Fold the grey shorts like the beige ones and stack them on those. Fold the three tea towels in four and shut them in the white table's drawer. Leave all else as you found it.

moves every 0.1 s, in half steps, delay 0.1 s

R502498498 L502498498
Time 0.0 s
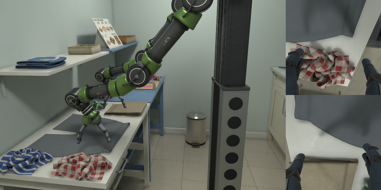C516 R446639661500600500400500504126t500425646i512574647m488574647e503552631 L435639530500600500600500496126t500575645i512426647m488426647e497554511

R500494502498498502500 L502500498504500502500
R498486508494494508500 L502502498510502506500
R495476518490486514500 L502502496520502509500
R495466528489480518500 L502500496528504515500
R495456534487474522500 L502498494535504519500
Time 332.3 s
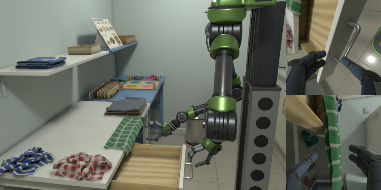C516 R503666608401507489493400499069t500456645i512542647m488542647e633604609 L557663523429570496569571512035t500527645i512475647m488474647e576586441

R494500500500502500500 L447436532512478490500
R492502500 L439456536512478492500
R490502500500504500500 L427462542512478490500
R488502500500504500500 L417462546514476488500
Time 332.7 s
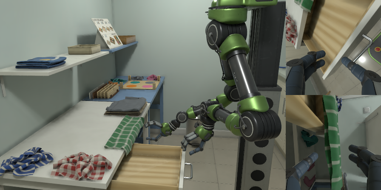C516 R502666608401507490493400498069t500456645i512542647m488542647e632604609 L549652528435575492571565527036t500527645i512474647m488474647e604589450

R486502498500504500500 L409458551516472488500
R486502498498504500500 L405456551516472486500
R484504498498504500500 L406454553516472486500
R484504498500504500500 L406456553514472486500
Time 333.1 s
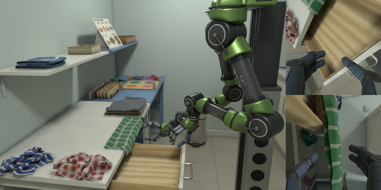C516 R500666608401507492493400499069t500456645i512542647m488542647e630605610 L534645536443581489571556544036t500527645i512474647m488474647e610600473

R486504498500504500500 L406456553514470486500
R486502496500504500500 L406456553516470486500
R486502496500504500500 L408458555516472486500
R486502498500504500500 L412462557516472486500
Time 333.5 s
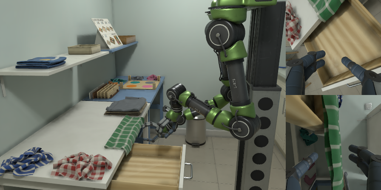C516 R497667608400507494493400500069t500456645i512542647m488542647e628606611 L518638545452587488566545560036t500527645i512474647m488474647e596607492

R486502498 L416476565514474486500
R488500498 L420488574514474486500
R486500498 L424498580514476488500
R486500498 L426502584514476488500
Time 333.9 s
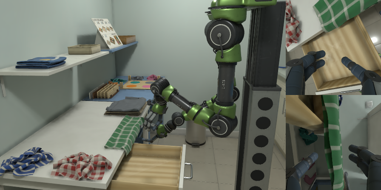C516 R495668608400507496493400500069t500456645i512542647m488542647e626606611 L504635557462592488559534573036t500527645i512474647m488474647e578609505

R486500498 L426504584514476488500
R486500498 L427504586514476488500
R488500498 L426504584514476488500
R486500496 L426504584516476488500
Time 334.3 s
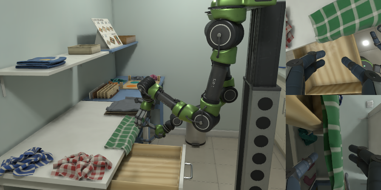C516 R492668607400507496493400500069t500456645i512542647m488542647e623607611 L491636571471595490550524583036t500527645i512474647m488474647e563606516

R486500496 L426504584516476488500
R486498496 L426504584516476488500
R486500498 L426504582514476488500
R486500498 L428504582514476488500
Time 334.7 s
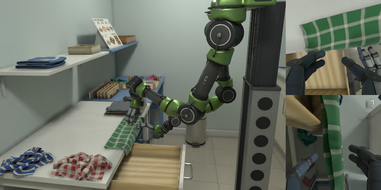C516 R489668607400507496493400500069t500456645i512542647m488542647e621607611 L478637586480598494539513591036t500527645i512474647m488474647e550600526

R486500498 L430510582514476490500
R484498500 L434520580514478492500
R480498501 L442538576512482492500
R478498503 L450556572510486494500
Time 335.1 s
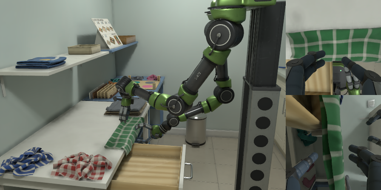C516 R487668607400507496493400500069t500456645i512542647m488542647e618608611 L466639600487599499527505596036t500527645i512474647m488474647e538591535

R480498503 L460560561506490496500
R482496503 L470552551504492498500
R488496502 L481534533
hold
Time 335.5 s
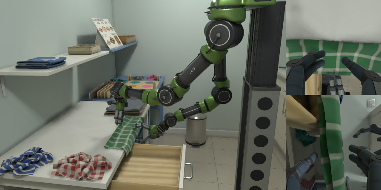C516 R483668608400507496493400500069t500456645i512542647m488542647e615608611 L459649611491600501521501598036t500527645i512474647m488474647e530583542

hold
hold
L502498498502500500500
hold
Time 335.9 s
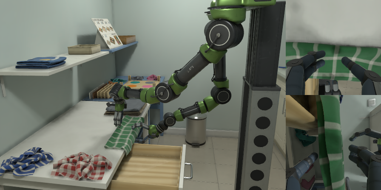C516 R483668608400507496493400500069t500456645i512542647m488542647e615608611 L459650612490600502520500598036t500527645i512474647m488474647e529582542

hold
hold
hold
R502498496
hold
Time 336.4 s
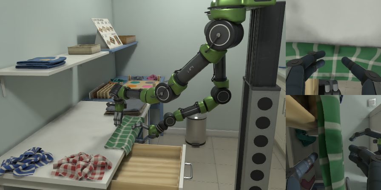C516 R482668608400507496493400500069t500456645i512542647m488542647e615608611 L459650612491600502520500598036t500527645i512474647m488474647e529582542

hold
hold
R508490500 L502502498500500502500
R514482500500502502500t500501500 L502508500
R518476499t500505500i500496500m500496500 L500512500
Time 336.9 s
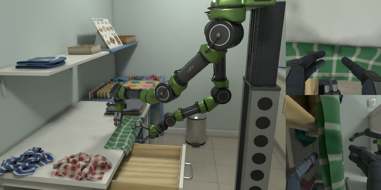C516 R483667608400507496493400500069t500456645i512542647m488542647e616608611 L458651612490599502520500598036t500527645i512474647m488474647e529582542

R518476497t500504500i500497500m500497500 L500514500
R512476498t500505500i500496500m500496500 L500514500
R508480498t500513498i500489499m500489499 L498514502
R502482498t500501500i500499500m500499500 L498514502
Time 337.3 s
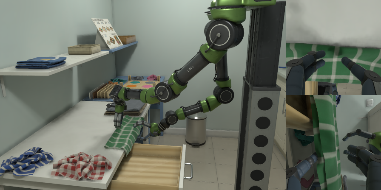C516 R486663608400507497493400500061t500461645i512539647m488539647e620607611 L458653612490599502520500598036t500527645i512474647m488474647e528581543

R502484498t500508499i500493499m500493499 L498514502
R502484498t500501501i500497500m500497500 L500514500
R502486498t500506500i500495500m500495500 L500512502
R502486498t500514497i500489498m500489498 L500512502
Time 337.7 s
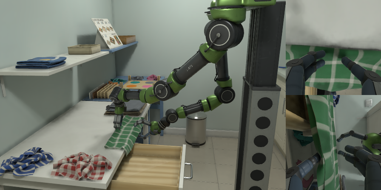C516 R486661608400507497493400500047t500468645i512532646m488532646e621607611 L458656613490599502520500598036t500527645i512474647m488474647e527579544

R502488498t500517495i500487497m500487497 L500512502
R502492500t500522493i500482496m500482496 L500510500
R502492500t500517494i500484496m500484496
Rt500488505i500506503m500506503
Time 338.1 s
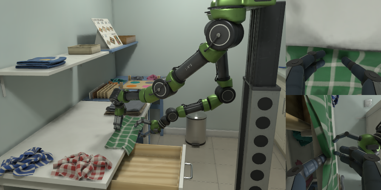C516 R486659608400507497493400500011t500488639i512517643m488517643e621607611 L457658614490599502520500598036t500527645i512474647m488474647e526577545

hold
Rt500483506
Rt500496502i500502501m500502501
hold
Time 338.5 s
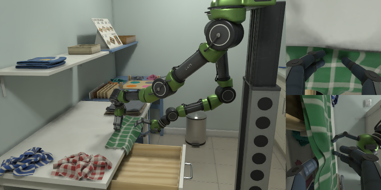C516 R486659608400507497493400500032t500475645i512524646m488524646e621607611 L457658613490599502520500598036t500527645i512474647m488474647e526577545

hold
Rt500502500
R500498498t500504500i500497500m500497500
R500500498t500506498i500496499m500496499
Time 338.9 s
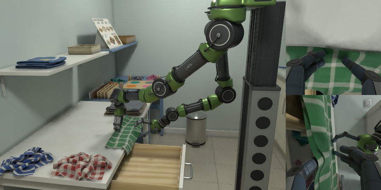C516 R486659608400507497493400500029t500476646i512522646m488522646e621607611 L457658613490599502520500598036t500527645i512474647m488474647e526577545

R500502498t500514495i500490497m500490497
R500504498t500520492i500485495m500485495
R502506498t500519492i500485495m500485495
R504508498t500514494i500488496m500488496
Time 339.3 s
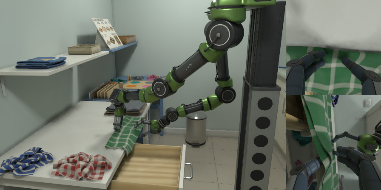C516 R486659608400506497494400500001t500492640i512511643m488511643e621607611 L457658613490599502520500598036t500527645i512474647m488474647e526577545

R504508498t500488506i500508504m500506504
R504508498t500498503i500501502m500501502
R502508498t500508497i500492498m500493498
R502508500t500520490i500483493m500484493
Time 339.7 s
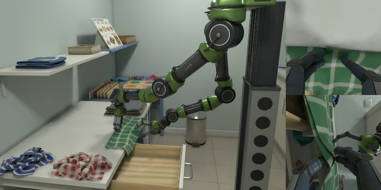C516 R486661608400506497494400500005t500489643i512512645m488511645e621607611 L457658613490599502520500598036t500527645i512474646m488474647e526577545

R502506500t500496503i500502502m500502502
Rt500497502i500501501m500501501
Rt500506498i500493498m500494498
Rt500518490i500484493m500485493
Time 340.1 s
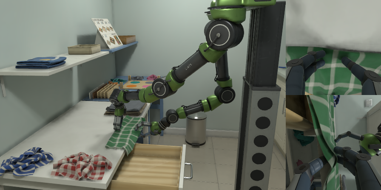C516 R486662608400506497494400500001t500491643i512510645m488509645e620607611 L457659613490599502520500598036t500527645i512474646m488474647e526577545

Rt500519490i500484493m500484493
Rt500518490 L502500498
L502502498
L502502498
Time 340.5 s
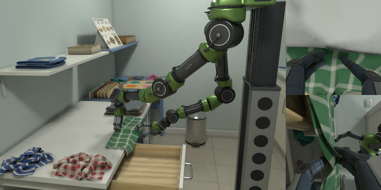C516 R486662608400506497494400500000t500494642i512507644m488507644e620607611 L457659613490599502520500598036t500527645i512474646m488474647e525577545

hold
L502500498
Ri500485493 L502502498
hold
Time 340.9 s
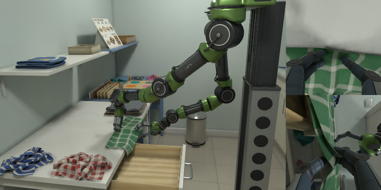C516 R486662608400506497494400500000t500494642i512507644m488506644e620607611 L457659614490599502520500598036t500527645i512474646m488474647e525577545

Lt500497499i500502499m500503499
L502500498t500490497i500508498m500508498
L502502498t500483495i500513497m500513497
Lt500484495i500513497m500512497
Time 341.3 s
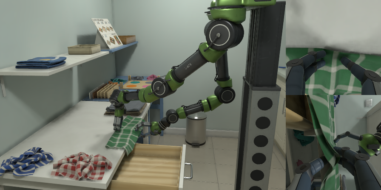C516 R486662608400506497494400500000t500494642i512507644m488506644e620607611 L457660614490599502520500598026t500521644i512478645m488478645e525576546

Lt500492498i500508499
L504500498t500499501i500503500m500503500
L504502498t500503503i500499502m500499502
Lt500504503i500498502
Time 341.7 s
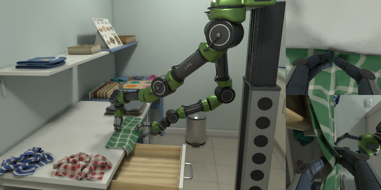C516 R486662608400506497494400500000t500494642i512507644m488506644e620607611 L457660614490599502520500598006t500511641i512488644m488488644e525576546

hold
L502502498t500503502i500499501
Lm500498501
hold
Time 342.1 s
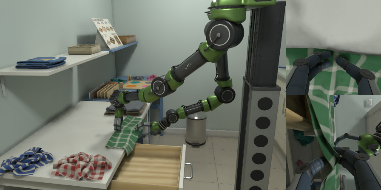C516 R486662608400506497494400500000t500494642i512507644m488506644e620607611 L457660614490599502520500598010t500514644i512486646m488487645e524576546

Lt500503501i500498501m500497502
Lt500505501i500496500m500495502
Lt500508502i500494501m500492502
Lt500508501i500494500m500491501
Lt500508501i500494500m500490502
